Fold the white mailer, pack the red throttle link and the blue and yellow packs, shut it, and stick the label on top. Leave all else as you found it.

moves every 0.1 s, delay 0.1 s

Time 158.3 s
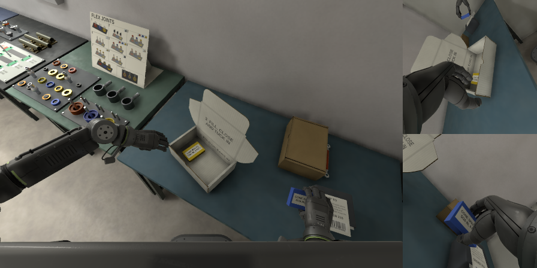C555 R575634287527582551523443579051t513506604i518569605m504570605r490570602l477566592e543588178 L460637334511596527401510505043t513489604i518433605m503433605r490432602l477431592e386582270 E500556

R438500521495481489500e545513508
R440501523494481489500e566524520
R443501524492481490500e570532535
R446503525490481491500e557538547
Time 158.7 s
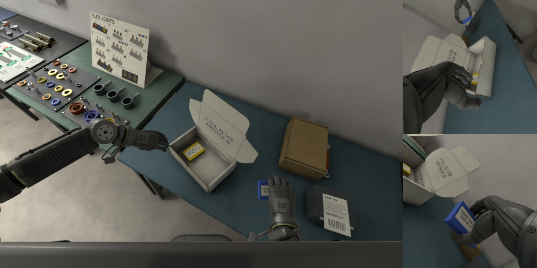C555 R553634296527581552496447585051t513506604i518569605m504569605r490570602l477566592e554592180 L460637334511596527401510505043t513489604i518433605m503433605r490432602l477431592e386582270 E500556

R449504526488481491500
R451505528487481492500t501517499
R453505529486481493500
R455505530485482494500
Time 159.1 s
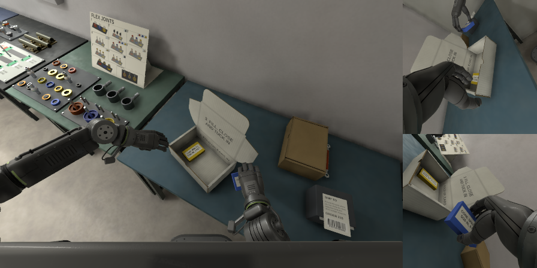C555 R535635305525585546472461588051t513506604i518569605m504569605r490570602l477566592e569606198 L460637334511596527401510505043t513489604i518433605m503433605r490432602l477431592e386582270 E500556

R458506530485482495500
R460507531484483496500
R463508531484483497500
R467511531483484498500
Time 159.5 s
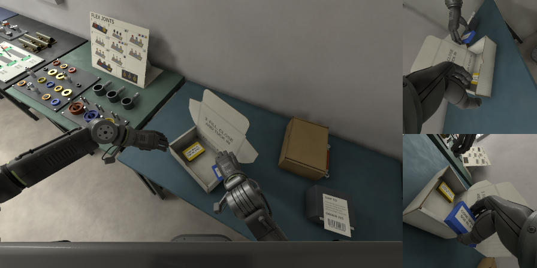C555 R520638316523591534453480586051t513506605i518569605m504569605r490570602l477566592e568617221 L460637334511596527401510505043t513489604i518433605m503433605r490432602l477431592e386582270 E500556

R472517528484485499500
R478526523486487500500e498501551
R487541514491491500500
R496552506
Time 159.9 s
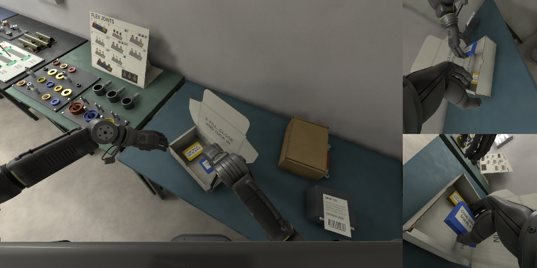C555 R510646326519596520438496579051t513506605i518569605m504569605r490570602l477566592e564620242 L460637333511596527401510505043t513489604i518433605m503433605r490432602l477431592e386582270 E500556

R500552501
R501544499t500513500i499494500m500497500e503499501
R501529499t500504500i500498500m500499500r500499500e504499504
R501516500t500499500i500501500m500501500r500501500l500501500
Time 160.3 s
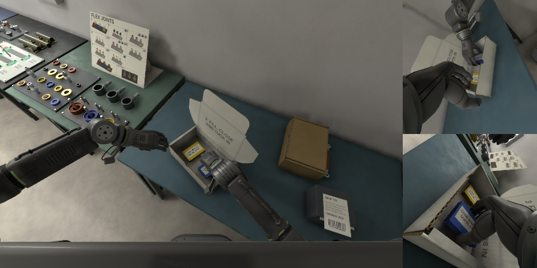C555 R509663327519597518436498577051t513506605i517570605m504570605r490570602l477566592e565620244 L460637334511596527401510505043t513489604i518433605m503433605r490432602l477431592e386582270 E500556

Rt500499500m500501500r500502500l500502500
Rt500499500i500502500m500502500r500502500l500503500
Rt500498500i500502500m500503500r500503500l500503500
Rt500495500i500507500m500506500r500507500l500507500
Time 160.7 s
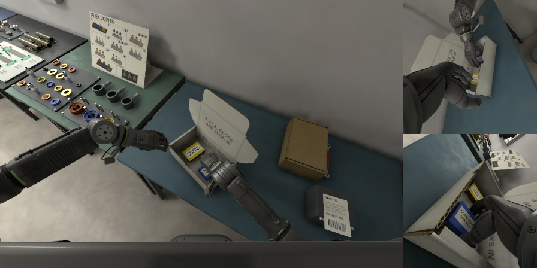C555 R509666327519597518436498577056t513503605i518572605m504572606r489572602l477568592e565620245 L460637333511596527401510505043t513489604i518433605m503433605r490432602l477431592e386582270 E500556

Rt500494500i500509500m500509500r500509500l500511498
hold
Rt500499500
hold
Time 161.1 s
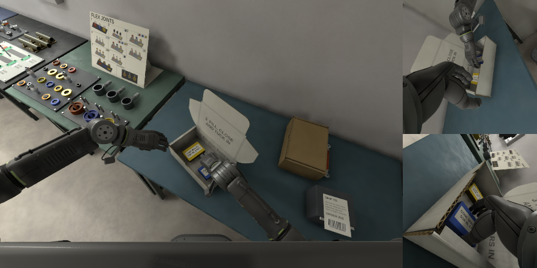C555 R509666327519597518436498577070t513497605i518580605m504580606r489580602l477579590e565620245 L460637333511596527401510505043t513489604i518433605m503433605r490432602l477431592e386582270 E500556

hold
R501486499
R501470499
R501452499
R502444498t499497500i500503500m500503500r500504500l500503499
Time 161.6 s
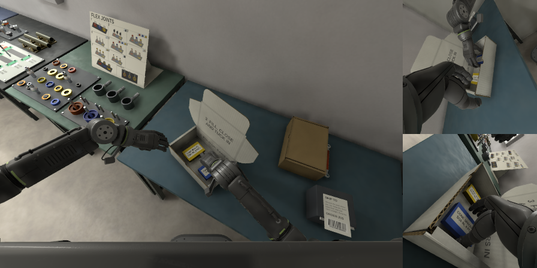C555 R509661327519597518436498577070t513498605i518581605m504581606r489581602l477579590e566620245 L460637333511596527401510505043t513489604i518433605m503433605r490432602l477431592e386582270 E500556

R506453493503504501500t500495500i500504500m500504500r500505500l500504498
R511470488506508501500t500496500l500504498
R517487480510513502500
R521497474512516503500
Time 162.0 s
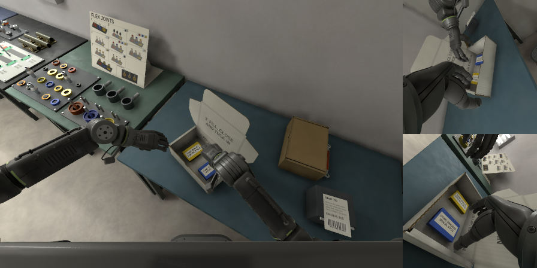C555 R511645325519596520440495580079t513493604i518585605m503584606r489585603l477582589e567619244 L460637333511596527401510505043t513489604i518433605m503433605r490432602l477431592e386582269 E500556

R524502470513517504500
R524504469514518504500
R525504469513518505500
R524503469513518506500
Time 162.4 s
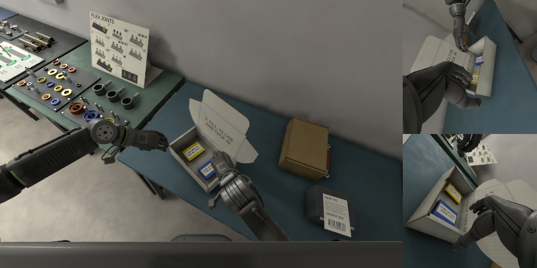C555 R519645316520593531458480588079t513493604i518585605m503585606r489586602l477583589e569618225 L460637334511596527401510505043t513489604i518433605m503433605r490432602l477431592e386582270 E500556

R525502469512518506500
R526501468512518507500e490476445
R527499468511518507500e498475454
R528496469511518508500e502474461
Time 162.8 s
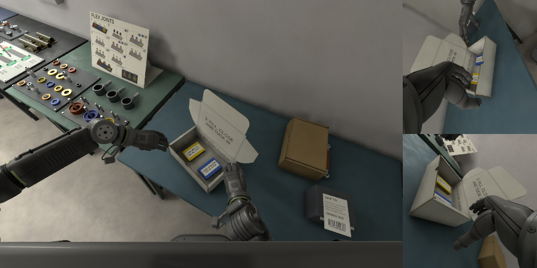C555 R528645305521589540480463591079t513493604i518585605m503585606r489586602l477583589e566611204 L460637334511596527401510505043t513489604i518433605m503433605r490432602l477431592e386582270 E500556

R530492472510518509500
R533488475509519510500
R535485481508519510500
R537483488508519511500
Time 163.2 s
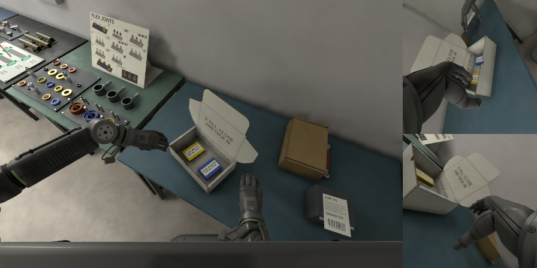C555 R538642295521586547505451587079t513493604i518585605m503585606r489586602l477583589e566601190 L460637334511596527401510505043t513489604i518433605m503433605r490432602l477431592e386582270 E500556

R539482497507519511500
R541483503507519512500
R542485510506519512500e500501501
R543488514505519512500e503507508
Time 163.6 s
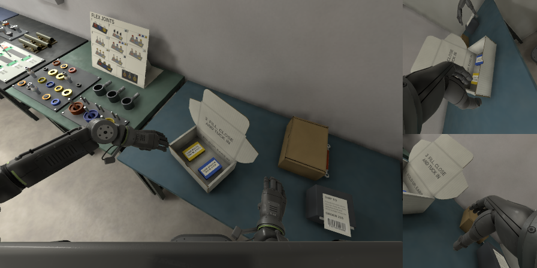C555 R551636293520584550532446578079t513493604i518585605m503585606r489586602l477583589e565596185 L460637334511596527401510505043t513489604i518433605m503433605r490432602l477431592e386582270 E500556

R544490518504519512500e508513515
R544493520503519513500e507516519
R543495521502519513500e505519522
R543497521501518513500
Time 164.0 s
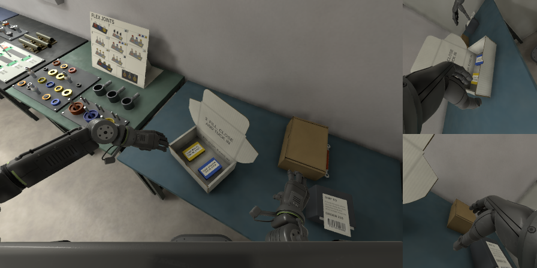C555 R567632299518585550556449565079t513493604i518585605m503585606r489586602l477583589e568599189 L460637334511596527401510505043t513489604i518433605m503433605r490432602l477431592e386582270 E500556

R543499521500519513500
R544500522499519513500
R544502522498519513500e504522537
R544504522498519512500e507521541
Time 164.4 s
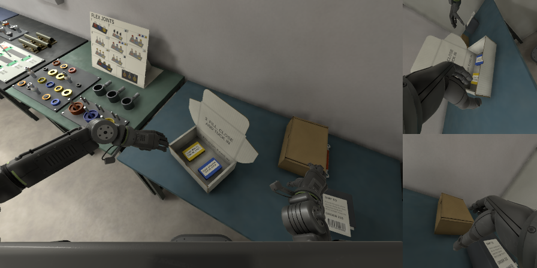C555 R582632306515587547577460549079t513493604i518585605m503585606r489586602l477583589e569607198 L460637334511596527401510505043t513489604i518433605m503433605r490432602l477431592e386582270 E500556

R543505522497519512500
R543505522495519511500e499520548
R543506521494519511500
R542508520493519510500
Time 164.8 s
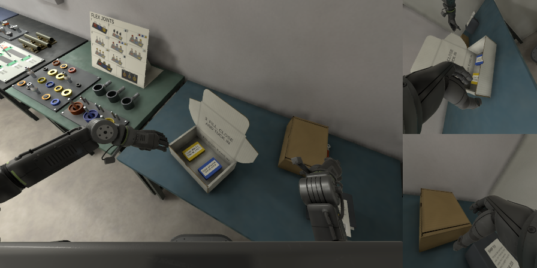C555 R598634314512591541592474530079t513493604i518585605m503585606r489586602l477583589e571614214 L460637334511596527401510505043t513489604i518433605m503433605r490432602l477431592e386582270 E500556

R543509520493520509500e491514558
R543510520493520509500e471514568
R542511519493520509500e458510578
R539513518492519508500e461501582
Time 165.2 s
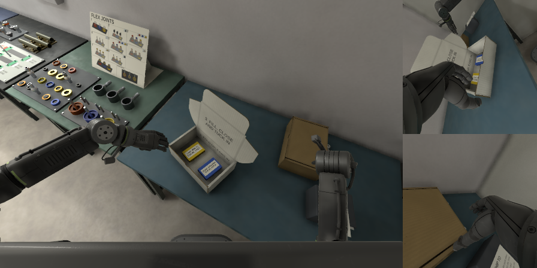C555 R614637321509595531599488508079t513493604i518585605m503585606r489586602l477583589e567619234 L460637334511596527401510505043t513489604i518433605m503433605r490432602l477431592e386582270 E500556

R538515518490519507500e475490580
R538516517489519506500e492482575
R537517517489519505500e505476568
R536518516488519504500e514471562
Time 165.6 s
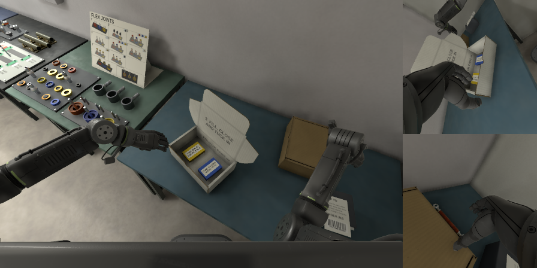C555 R628642327504598518599498485079t513493604i518585605m503585606r489586602l477583589e559617262 L460637333511596527401510505043t513489604i518433605m503433605r490432602l477431592e386582269 E500556

R535521514488519503500e521466558
R531522513488518502500e527462552
R520515509492512501500e522471534
R509506504496505500500e512485517
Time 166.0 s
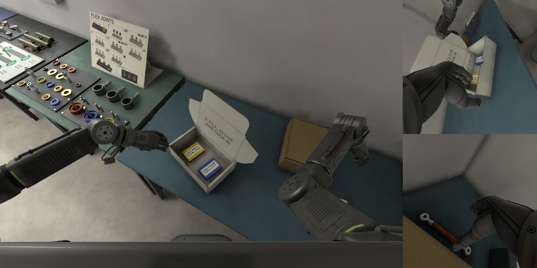C555 R641650331501600503593500462079t513493604i518585605m503585606r489586602l477583589e565606283 L460637333511596527401510505043t513489604i518433605m503433605r490432602l477431592e386582269 E500556

hold
hold
hold
hold
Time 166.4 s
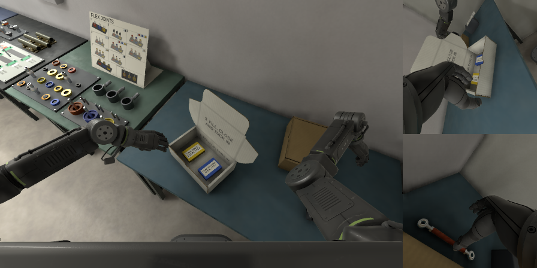C555 R643652332501600500591499458079t513493604i518585605m503585606r489586602l477583589e568602287 L460637333511596527401510505043t513489604i518433605m503433605r490432602l477431592e386582269 E500556

Ri499501500m500495500r500499500
Rt500499499i498502499m500476494r500483499l500497501
Rt500497499i496503499m501458477r501461488l503471502
Rt500496499i496503499m501461464r502454467l505453485
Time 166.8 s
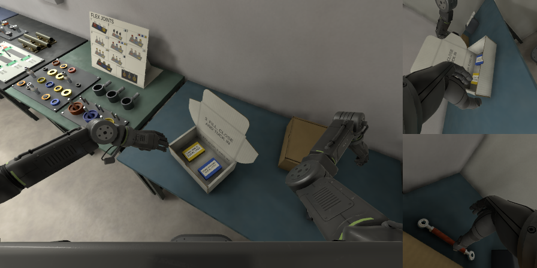C555 R643652332501600500591499458075t513493604i517586605m503575604r489580603l477581589e568602287 L460637333511596527401510505043t513489604i518433605m503433605r490432602l477431592e386582269 E500556

Rm501479468r502469457l505459463
Rm500494483r501488470l501482462
Rm501498494r501498488
Rm501499496r500500498l500500495
